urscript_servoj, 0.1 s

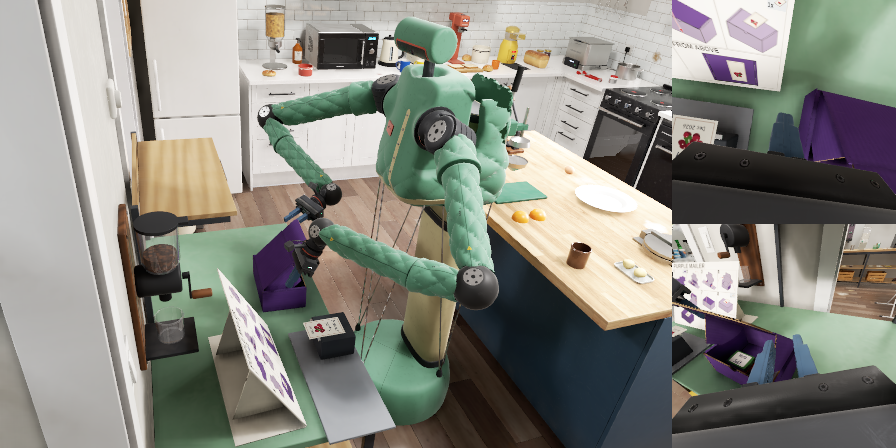R joints 69 37 -121 136 -33 -81 94, 538 2 202, 88 41 -24, 46 -87 17, 26. L joints 32 65 -57 130 35 -73 60, 616 311 158, 48 -2 -88, -5 -100 -1, 0. Torso joints 839. Base. Camera 970 1633 1194, -30 -81 -51, -95 32 6
servoj([1.2038, 0.6451, -2.1127, 2.3683, -0.5748, -1.4221, 1.6333]) # right
rq_move(195) # right
servoj([0.5578, 1.1392, -0.9864, 2.2711, 0.6144, -1.2674, 1.0453]) # left
rq_move(255) # left
set_torso([0.839])
set_base([0.000, 0.000, 0.0000])

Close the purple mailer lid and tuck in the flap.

servoj([1.2495, 0.6786, -2.1726, 2.3516, -0.7000, -1.2837, 1.6406]) # right
servoj([0.6594, 1.0757, -0.9925, 2.1870, 0.8310, -1.3953, 0.9551]) # left
set_torso([0.840])
